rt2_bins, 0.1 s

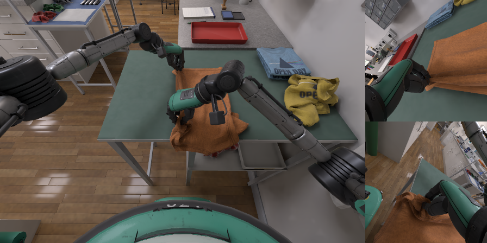R 371 9 941, 1 5 -100, 18 98 5, 0, tips 14 42 123, 17 58 126, 4 55 125, -13 48 122, -27 50 110. L 661 24 930, 8 -12 -99, -57 81 -14, 0, tips 16 -50 121, 22 -59 126, 5 -51 123, -13 -50 122, -27 -52 109. Base. Head 0 52. Camera 105 0 1341, 56 0 -83, 0 -100 0

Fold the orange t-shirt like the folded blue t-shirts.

0 128 128 128 128 128 128 255 128 128 128 128 128 128 128 128 128 128 128 128 128 128 128 128 128 128 128 128 128 255 128 128 128 128 128 128 128 128 128 128 128 128 128 128 128 128 128 128 128 128
